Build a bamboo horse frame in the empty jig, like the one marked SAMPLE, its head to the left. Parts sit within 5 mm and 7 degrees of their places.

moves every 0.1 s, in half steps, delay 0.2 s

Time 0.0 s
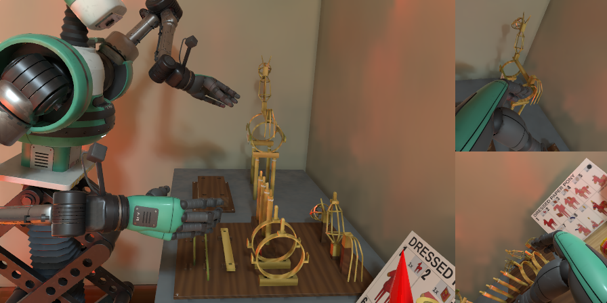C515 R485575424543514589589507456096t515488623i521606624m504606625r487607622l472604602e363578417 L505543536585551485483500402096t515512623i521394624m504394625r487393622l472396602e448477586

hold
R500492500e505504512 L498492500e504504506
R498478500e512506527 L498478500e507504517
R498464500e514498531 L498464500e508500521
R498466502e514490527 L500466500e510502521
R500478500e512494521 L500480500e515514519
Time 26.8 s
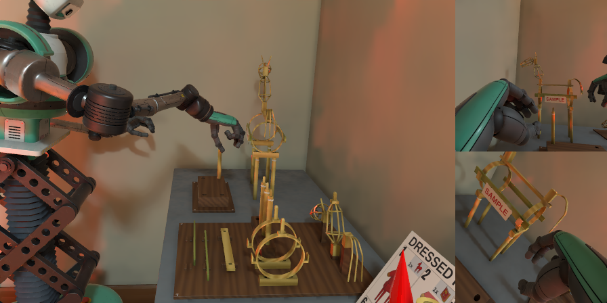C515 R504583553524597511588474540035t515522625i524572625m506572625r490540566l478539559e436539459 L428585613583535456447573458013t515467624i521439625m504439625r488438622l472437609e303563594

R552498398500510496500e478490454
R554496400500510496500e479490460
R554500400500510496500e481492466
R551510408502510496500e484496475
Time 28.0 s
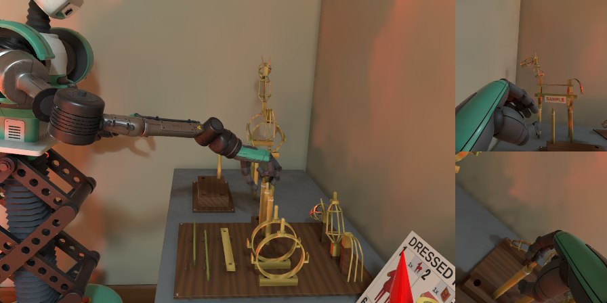C515 R527598507530595508591469526035t515522625i524572625m506572625r490540566l478539559e427542443 L428586613583535456447573458013t515467624i521439625m504439625r488438622l472437609e303563594

hold
R498500504t500503500i500498500m500497500
R498500506498500498500t500509500i500492500m500492500
R498500504t500512500i500489500m500488500
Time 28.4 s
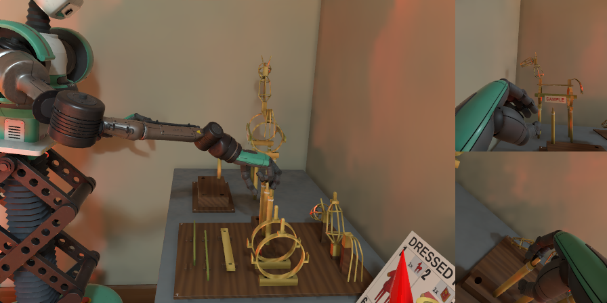C515 R528600507531595507591468525035t515522625i524572625m506572625r490540566l478539559e426542443 L428586613583535456447573458013t515467624i521439625m504439625r488438622l472437609e303563594

Rt500511500i500489500m500489500
Rt500503499i499499500m500498499
Rt501508497i499497499m500497498r500500498l501500499
Rt500501500i500498500m500499500r500500501l501500501
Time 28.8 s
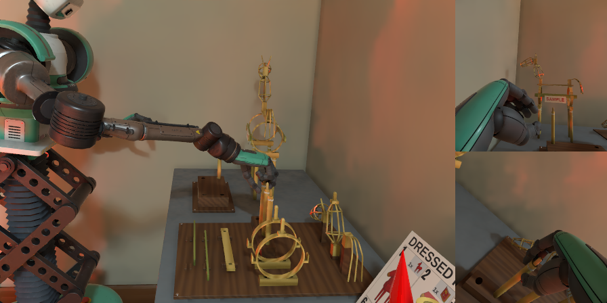C515 R527600508532595507591468526011t515534625i524561625m506559625r490540566l478539559e426543443 L428586613583535456447573458013t515467624i521439625m504439625r488438622l472437609e303563594

Rt500503500i500497500m500497500r500500501l501500500
Rt500506498i500496499m500496499r500501498l500500498
Rt501510496i499495498m500496498r500500497
Rt501509497r500500497l501500497
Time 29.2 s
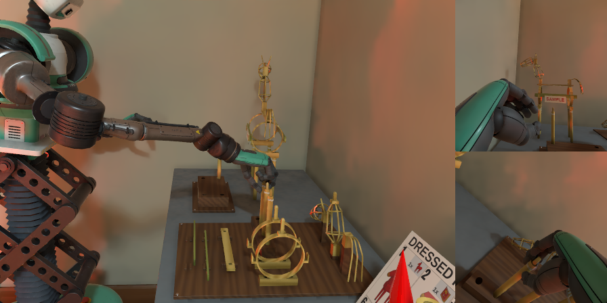C515 R527600508532595507591468526008t515536624i524560625m506558625r490540566l479539559e426543443 L428586613583535456447573458013t515467624i521439625m504439625r488438622l472437609e303563594

Ri499495499m500496499r500500497l501501497
hold
R500496500r500500497l500500498
R500486502t501509497i499494498r500500497l500500498
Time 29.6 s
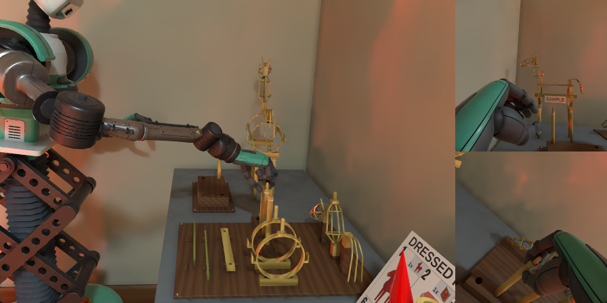C515 R527600507531595507591468526006t515537623i524560625m506557625r490540561l479540555e426543443 L428586613583535456447573458013t515467624i521439625m504439625r488438622l472437609e303563594

R500474502
R500466502
R500462500r499501498l500501498
R500462500e503478492
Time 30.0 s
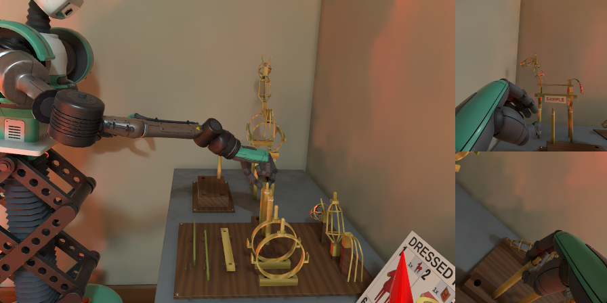C515 R527597508532595507591468526006t515537623i524559625m506557625r490540558l479540553e426542443 L428586613583535456447573458013t515467624i521439625m504439625r488438622l472437609e303563594

R498468500
R500480500r500501499l500501499
hold
hold
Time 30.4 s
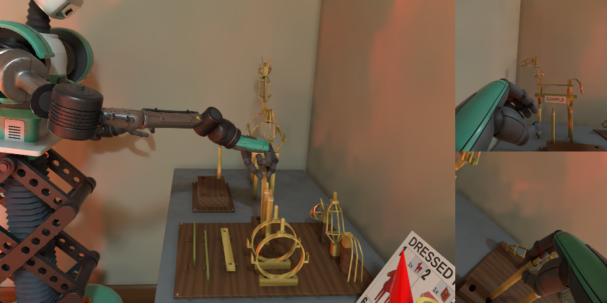C515 R527590508532595507591468526006t515537623i524559625m506557625r490541557l478541551e427538442 L428586613583535456447573458013t515467624i521439625m504439625r488438622l472437609e303563594

Rr500502499
Rt502509497l501499502
hold
hold
Rl501499501
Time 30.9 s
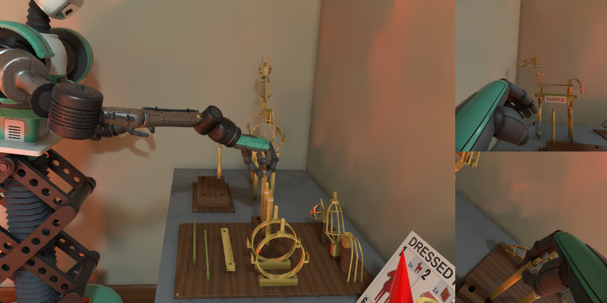C515 R527589508532595507591468526006t515537623i524559625m506557625r490543556l478541551e427538441 L428586613583535456447573458013t515467624i521439625m504439625r488438622l472437609e303563594

Rt501509497
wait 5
R488496519500498500500
R479494542500496500500
R467492568500494502500
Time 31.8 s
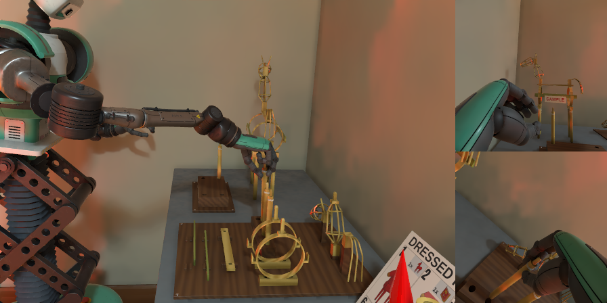C515 R527589508532595507591468526006t516537623i524559625m506557625r490543556l479540553e427538441 L428586613583535456447573458013t515467624i521439625m504439625r488438622l472437609e303563594

R459490583500494502500
R452488595500492500500e516506527
R448488600500492500500e519506534
R448488600500492502500e523506540
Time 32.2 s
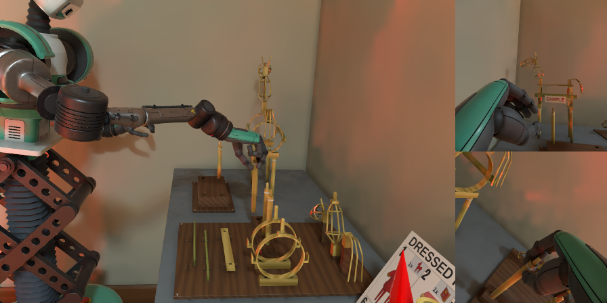C515 R520587522531595508590468529006t516537623i524559625m506557625r490543556l479540553e428539444 L428586613583535456447573458013t515467624i521439625m504439625r488438622l472437609e303563594

R450490600500492502500e522508546
R450488600500492502500e522508550
R450488602500492500500e522508556
R448488602500492500500e523508560
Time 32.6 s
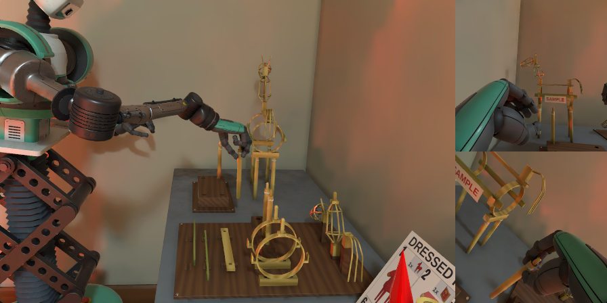C515 R509585543530595510589469534006t516537623i524559625m506557625r490543556l479540553e433541452 L428586613583535456447573458013t515467624i521439625m504439625r488438622l472437609e303563594

R448486602500490500500e521506564
R448488600500490502500e519506568
R450488600500492502500e516502574
R448490600500492502500e514502577
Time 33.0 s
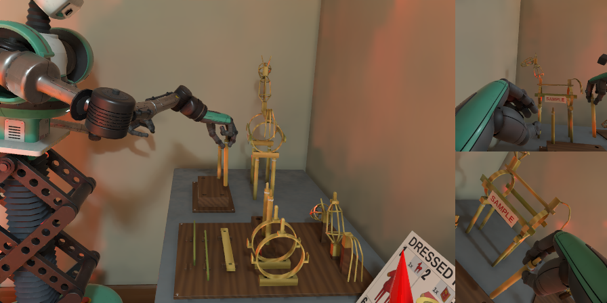C515 R499582564529595512586469540006t516537623i524559625m506557625r490543556l479540553e437542464 L428586613583535456447573458013t515467624i521439625m504439625r488438622l472437609e303563594

R448488600500492500500e510500579
R448488600500492500500
R452490597500492500500
R457510583500492500500
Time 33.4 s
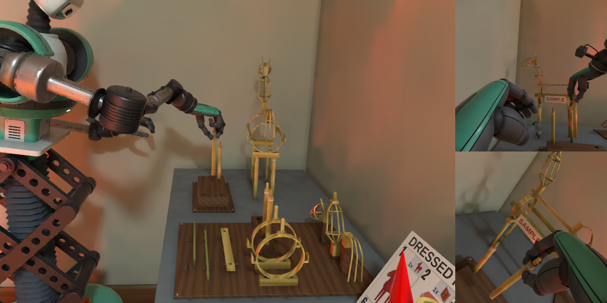C515 R488580584527595513584470545006t516537623i524559625m506557625r490543556l479540553e440543479 L428586613583535456447573458013t515467624i521439625m504439625r488438622l472437609e303563594

R467530564
R481542537500498500500e491514533
R493544515e493512515
R500532502
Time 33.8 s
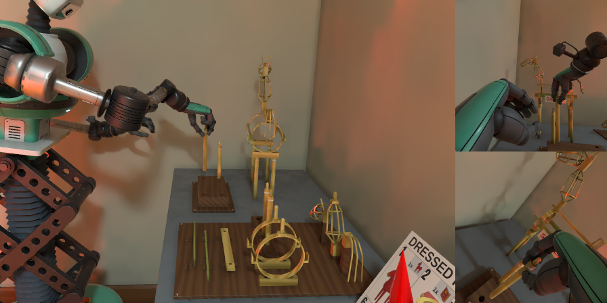C515 R480583600526595514582470548006t516537623i524559625m506557625r490543556l479540553e439545494 L428586613583535456447573458013t515467624i521439625m504439625r488438622l472437609e303563594

R500520500
R498510500
R498506500
R500502500
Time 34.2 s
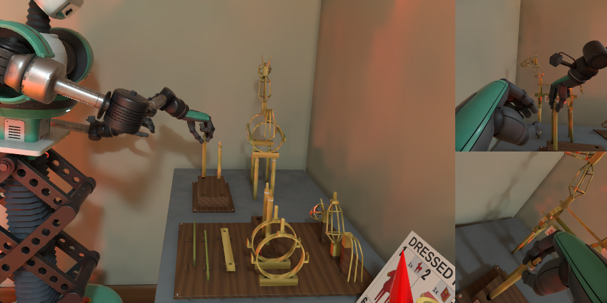C515 R480589601526595514582470548006t516537623i524559625m506557625r490543556l479540553e438547496 L428586613583535456447573458013t515467624i521439625m504439625r488438622l472437609e303563594

hold
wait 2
R498498500
R496498502
hold
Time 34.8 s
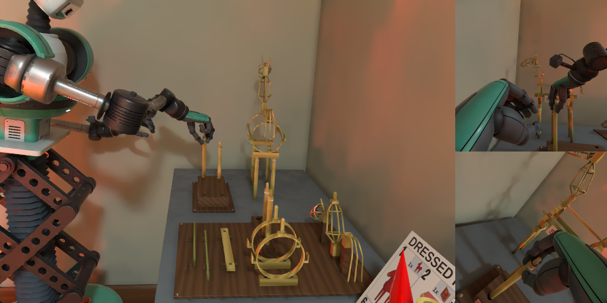C515 R480590601526595514582470548006t516537623i524559625m506557625r490543556l479540553e438547496 L428586613583535456447573458013t515467624i521439625m504439625r488438622l472437609e303563594

hold
hold
hold
R500502500500498502500
R500504500
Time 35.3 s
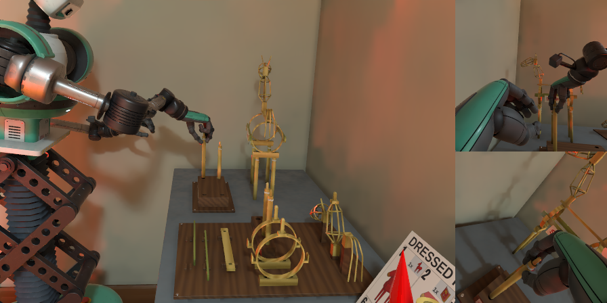C515 R479590601526595514582470548006t516537623i524559625m506557625r490543556l479540553e438547496 L428586613583535456447573458013t515467624i521439625m504439625r488438622l472437609e303563594

R500508500
R500510500
R500510500
R500506498
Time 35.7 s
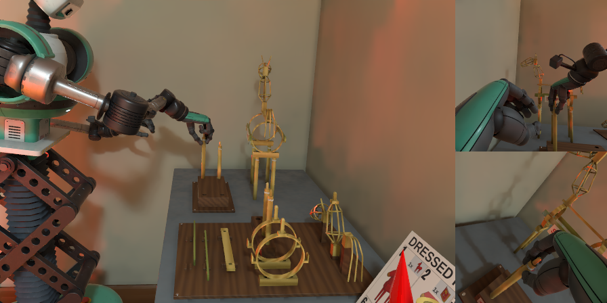C515 R479591601525596514582471549006t516537623i524559625m506556625r490543556l479540553e438548496 L428586613583535456447573458013t515467624i521439625m504439625r488438622l472437609e303563594

hold
hold
hold
R500510500
R500520500
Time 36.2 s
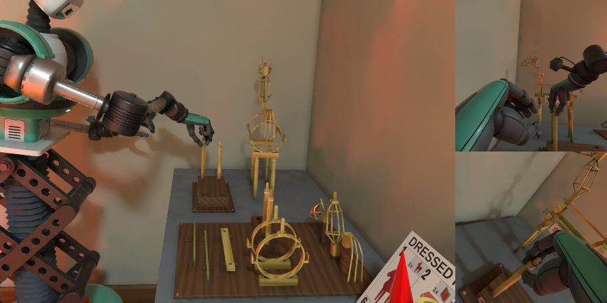C515 R479592601525596514582471549006t516537623i524559625m506556625r490543556l479540553e437548496 L428586613583535456447573458013t515467624i521439625m504439625r488438622l472437609e303563594

R500526500
R500524500
R500520500
R500516500
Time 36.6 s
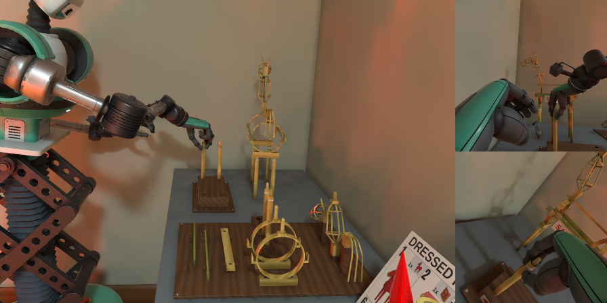C515 R479596601525596514582471549006t516537623i524559625m506556625r490543556l479540553e437550497 L428586613583535456447573458013t515467624i521439625m504439625r488438622l472437609e303563594

R500510500
hold
hold
Rt501507498i499496499m500498499l500499501
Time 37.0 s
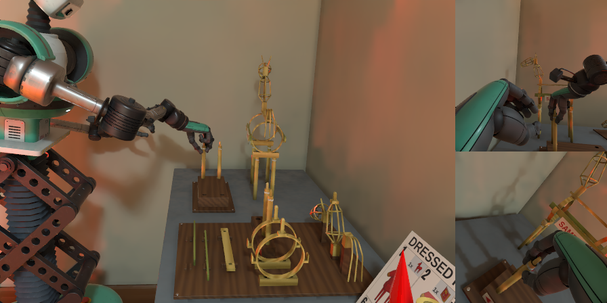C515 R479599601525596514582471549006t516537623i524559625m506557625r490543556l479539553e436551497 L428586613583535456447573458013t515467624i521439625m504439625r488438622l472437609e303563594

R500498500t500502500i500499500m500499500l500500501
Rt500499500i500501500m500501500l500501500
R500494500t500499500i500501500m500501500l500501500
R500476498t500498500i500502500m500502500
R503454492t500498500i500502500m500503500e513478489
R512436473502502500500t500494500i500505500m500508500r500499501e518470471
R524432450502506500500t500488500i500510500m500513500r500498503l500500502e518470453
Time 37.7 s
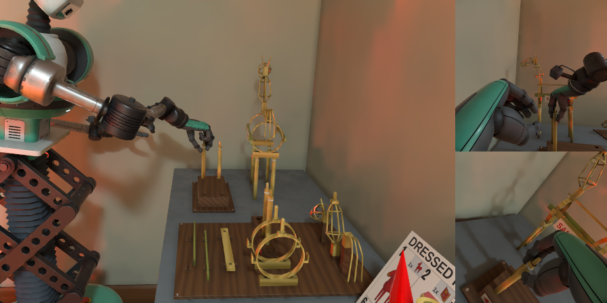C515 R479596601525596514582471549010t515534624i524561626m507559625r490544556l478540553e436551497 L428586613583535456447573458013t515467624i521439625m504439625r488438622l472437609e303563594

R536450421500508500500r500498507e513478433
R544476403500508500500r500498506l501498503e506486420
R548492393500508500500r500500502l501498503e501492414
R548494393500510500500t500498501r500500502l501499503e495492415
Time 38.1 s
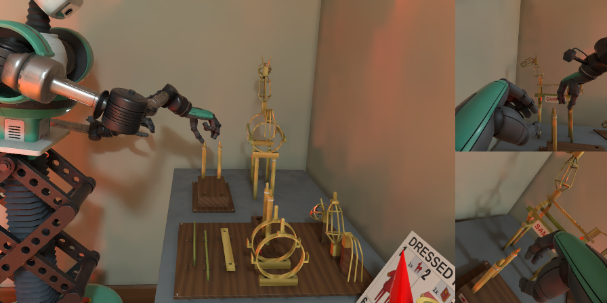C515 R485585589526596514584470546032t515523624i524571626m507571625r490541561l478540555e439545488 L428586613583535456447573458013t515467624i521439625m504439625r488438622l472437609e303563594

R548496395500510500500r500499503e490492421
R550496396500510500500l500500502e486488423
R548498395498508500500r500500502e484488426
R548496393498508500500e481486430
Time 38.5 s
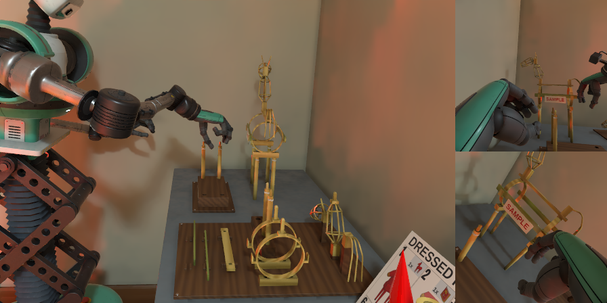C515 R495584567527595512587470540036t515521625i524572626m507572625r490540564l479539558e438544470 L428586613583535456447573458013t515467624i521439625m504439625r488438622l472437609e303563594

R548496393500510500500r500500501l500501501e477486434
R550494394500510500500e475484438
R548496393500510500500e474486442
R548496393500510500500e474486448
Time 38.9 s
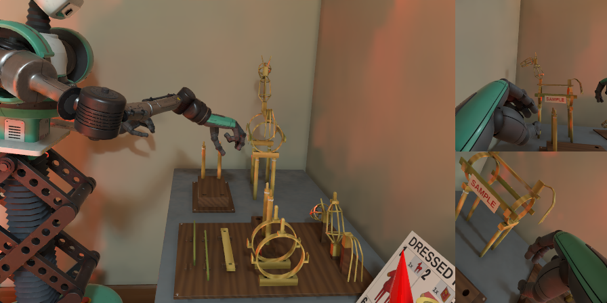C515 R505583546528595510589470534036t515521625i524572626m507572625r490540566l478539560e434541455 L428586613583535456447573458013t515467624i521439625m504439625r488438622l472437609e303563594

R548496393500510500500e476484452
R548494393500508498500e475482458
R548498393500508498500e477486462
R548496395500510498500e480486470
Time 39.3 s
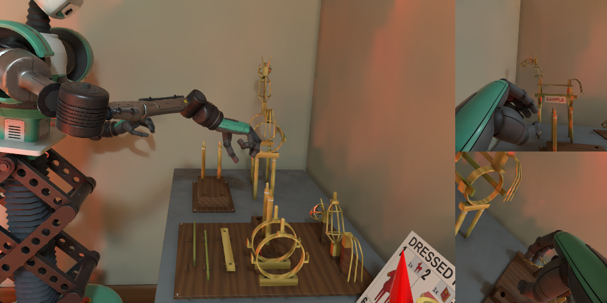C515 R515583524529595508591470528036t515521625i524572626m507572625r490540566l478539560e429538444 L428586613583535456447573458013t515467624i521439625m504439625r488438622l472437609e303563594

R544512403500510500500
R541526413500508500500
R531550434500506500500
R522564456
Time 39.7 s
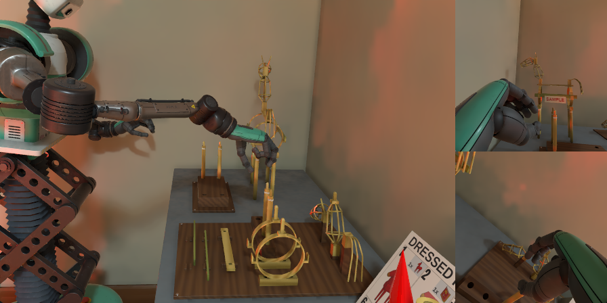C515 R525584503530595506593470523036t515521625i524572626m507572625r490540566l478539560e425535438 L428586613583535456447573458013t515467624i521439625m504439625r488438622l472437609e303563594

R510568479
R503558490
R500534498
R500512500
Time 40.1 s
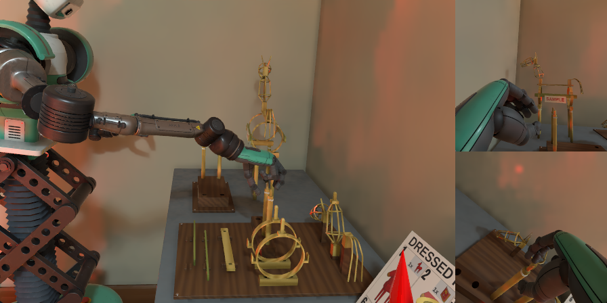C515 R529597495530595506593470521036t515521625i524572626m507572625r490540566l478539560e424539438 L428586613583535456447573458013t515467624i521439625m504439625r488438622l472437609e303563594

hold
hold
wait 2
R498502502500502500500t500507500i500493500m500495501
R496502502t500512500i500488500m500489501
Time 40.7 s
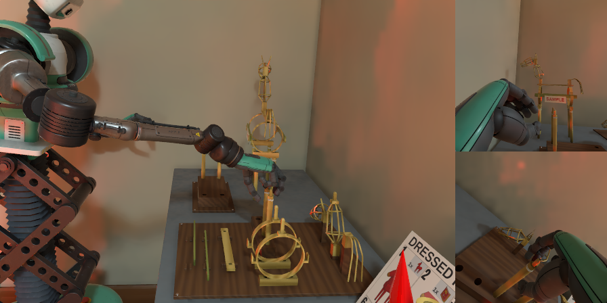C515 R529600495530595506593469521036t515521625i524572626m507572625r490540566l478539560e424541439 L428586613583535456447573458013t515467624i521439625m504439625r488438622l472437609e303563594

Rt500513500i500487500m500488500
Rt500504499i499497499m500498499
Rt500508497i499495498m500496498r500500498l501500498
Rt500501500i500499500m500499500r499500500l501500500
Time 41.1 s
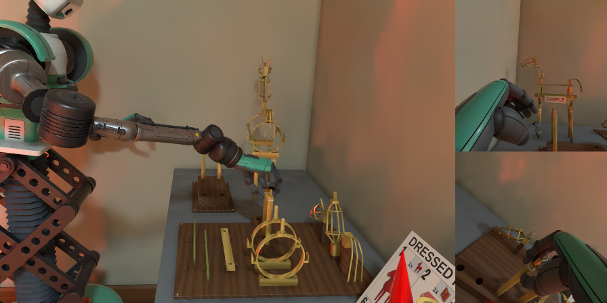C515 R528600495530595505593469520012t515533625i524560626m507561626r490540566l478539560e423541439 L428586613583535456447573458013t515467624i521439625m504439625r488438622l472437609e303563594

Rt500503500i500497500m500497500
R500500500t501507498i499496499m499496499r500501498l500500498
Rt501510497i499495499m499495498r500500497
Ri499496499
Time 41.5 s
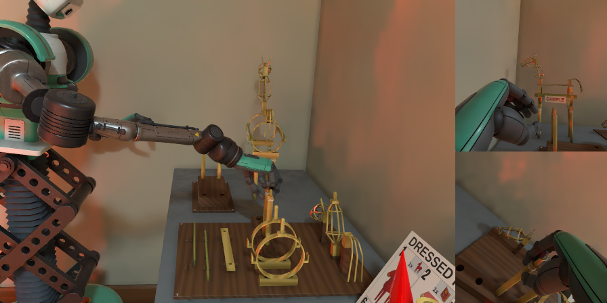C515 R528600495530595505593469520009t515535624i524558625m507560625r490540566l479539560e423541439 L428586613583535456447573458013t515467624i521439625m504439625r488438622l472437609e303563594

Ri499495499m500495498r500500497l501501498
Rt500508497m500494498l501501498
Rr500500497l501501498
R500498500t500507498m500495498r500500497l500500498
R500486500i500497499l500500498
